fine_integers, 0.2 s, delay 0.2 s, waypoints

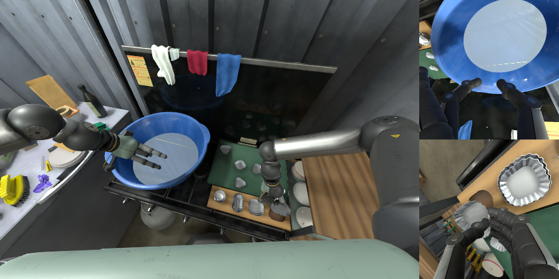R 320 -316 771, -28 -28 -92, 66 64 -40, 0, tips 0 -7 144, 23 6 146, 0 8 146, -23 5 146. L 474 253 1006, 42 -28 -87, 57 82 1, 27, tips 0 23 145, 23 -102 129, 0 -21 146, -23 -103 129. Base. Head -2 50. Camera 131 -2 1478, 64 -2 -77, -3 -100 0
32030,-31556,77148,-11420,-27010,5678,0,0,-742,14365,2303,576,14571,0,773,14644,-2303,499,14561,47446,25259,100556,7897,25109,-1997,2662,0,2293,14500,2303,-10236,12905,0,-2139,14635,-2303,-10274,12909,0,0,0,-334,8743

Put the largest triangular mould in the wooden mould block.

30416,-31065,77104,-11547,-26877,5743,46,0,177,13899,2303,57,14365,0,-127,14244,-2303,95,14343,47468,25310,100521,7758,25132,-2004,2784,0,2382,14497,2303,-10265,12880,0,-2181,14635,-2303,-10281,12930,-5,10,0,-332,8741
